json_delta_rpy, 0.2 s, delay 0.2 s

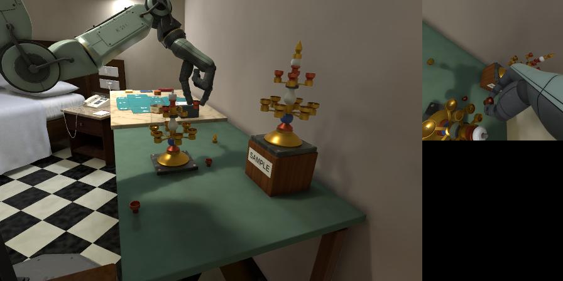R 513 204 217, -4 -26 -97, 100 -4 -3, 8, tips 20 36 149, 21 72 150, 8 54 76, -14 51 67. Base. Camera 493 -496 366, 9 93 -37, 100 -8 5

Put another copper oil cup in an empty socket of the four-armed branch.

{"arm": {"position": {"x": -23.0, "y": 7.9, "z": -0.8}, "rotation": {"roll": -0.2, "pitch": -0.8, "yaw": 2.6}, "grip": 0.00}}
